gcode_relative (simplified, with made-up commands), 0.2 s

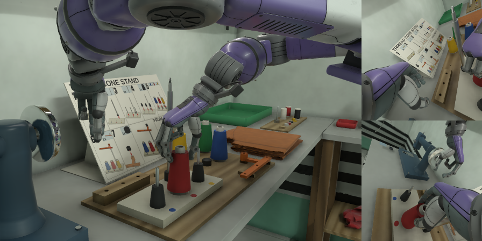R 451 138 120, 1 0 -100, 65 76 1, 35, tips 14 22 125, 24 72 125, 6 72 125, -10 43 56. L 576 272 182, 0 0 -100, -76 64 0, 35, tips 15 -22 124, 24 -72 125, 6 -72 125, -10 -40 66. Base. Camera 41 734 360, 55 -81 -21, -82 -57 1

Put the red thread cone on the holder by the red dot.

T1 G91 G1 X-0.1 Y0.0 Z-2.0 A0.0 B0.0 C0.0 S20.4
T1 M100 (thumb) 0.2 -4.9 0.6
T1 M100 (index) 0.3 2.8 0.0
T1 M100 (middle) 0.0 1.9 0.0
